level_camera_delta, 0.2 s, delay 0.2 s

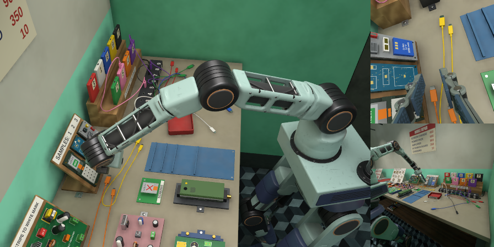R -242 942 769, -5 82 57, 99 13 -9, 30. Base. Camera 1044, 0 71 71, 100 0 0

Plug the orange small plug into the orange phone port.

R498553454511492485500 B500500500
